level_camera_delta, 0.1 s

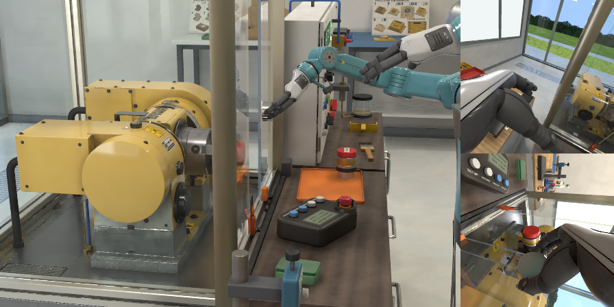R 114 471 1970, -74 66 15, -19 0 -98, 53, tips 15 10 125, 21 78 125, 4 78 126. L 296 231 1292, -40 60 69, 85 -4 52, 96, tips 15 12 123, 21 -106 124, 4 -106 125. Base. Camera 750, 0 29 96, 100 1 0

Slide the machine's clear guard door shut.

R500500500500500500483t503544488i499472492m500484495 L500500500 B500500500
